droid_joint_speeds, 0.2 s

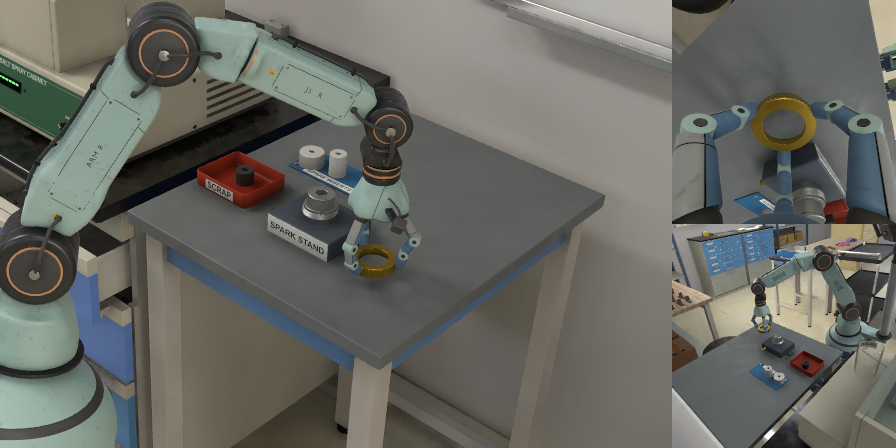R joints 42 17 90 8 64 -162, 371 -327 52, 0 0 -100, -45 89 0, 68, tips 0 -41 146, 36 21 146, -37 22 146. Torso joints 163. Base. Camera -867 -1190 1058, 67 51 -53, 64 -77 6

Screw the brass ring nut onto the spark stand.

[-0.24, -0.25, -0.17, -0.06, 0.41, -0.16, 0.63, 0.000, 0.000, 0.000, 0.000, 0.000, 0.000, 0.000, 0.000, 0.000, 0.000, 0.000, 0.000, 0.00]
